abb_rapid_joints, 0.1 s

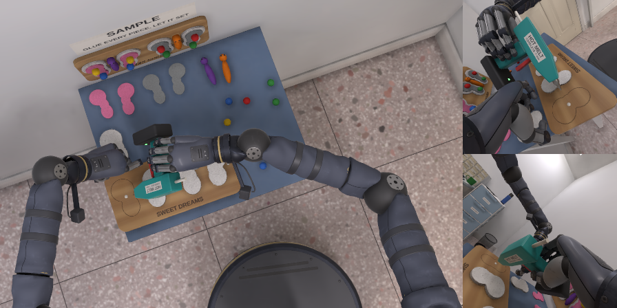R joints 61 1 -69 76 107 -29 -62, 496 278 920, 13 70 -70, -14 71 69, 22, tips 15 26 124, 21 64 125, 4 63 125, -12 62 122, -28 61 109. L joints 77 72 -87 83 124 -68 -76, 500 392 824, 0 0 -100, -23 97 0, 31, tips 16 -16 107, 16 -81 107, 6 -43 74, -10 -40 66, -22 -39 59. Torso joints 598. Base. Camera 318 135 2164, 14 -2 -99, -13 -99 0
T_ROB_R: MoveAbsJ [60.9,0.5,-69.1,75.7,107.1,-28.7,-61.6], vmax, fine, tool0;
T_ROB_R: g_MoveTo 22.1;
T_ROB_R: Set_thumb [15.1,26.3,124.5];
T_ROB_R: Set_index [20.9,63.7,125.3];
T_ROB_R: Set_middle [4.5,63.1,125.0];
T_ROB_R: Set_ring [-12.1,61.7,121.5];
T_ROB_R: Set_little [-27.9,60.6,109.3];
T_ROB_L: MoveAbsJ [76.7,72.5,-86.6,83.1,123.7,-67.8,-76.4], vmax, fine, tool0;
T_ROB_L: g_MoveTo 30.6;
T_ROB_L: Set_thumb [15.6,-16.4,106.8];
T_ROB_L: Set_index [15.6,-80.6,106.9];
T_ROB_L: Set_middle [6.3,-43.4,74.1];
T_ROB_L: Set_ring [-9.5,-39.8,66.1];
T_ROB_L: Set_little [-21.6,-39.4,59.2];
Set_torso [598.3];
Set_base [0.0,0.0,0.0];

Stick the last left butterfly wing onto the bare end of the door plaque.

T_ROB_R: MoveAbsJ [63.2,7.5,-72.2,85.8,104.9,-24.9,-53.5], vmax, fine, tool0;
T_ROB_R: g_MoveTo 6.9;
T_ROB_R: Set_thumb [14.6,60.5,111.3];
T_ROB_R: Set_index [20.5,47.5,119.3];
T_ROB_R: Set_middle [4.4,54.6,121.0];
T_ROB_R: Set_ring [-12.3,57.2,119.8];
T_ROB_R: Set_little [-27.7,59.6,109.1];
T_ROB_L: MoveAbsJ [78.4,68.8,-88.8,77.4,124.4,-66.0,-74.7], vmax, fine, tool0;
T_ROB_L: g_MoveTo 29.6;
T_ROB_L: Set_thumb [15.5,-16.3,106.9];
T_ROB_L: Set_index [15.7,-78.0,107.4];
T_ROB_L: Set_middle [6.4,-43.4,73.7];
T_ROB_L: Set_ring [-9.5,-39.7,65.8];
T_ROB_L: Set_little [-21.5,-39.9,58.7];
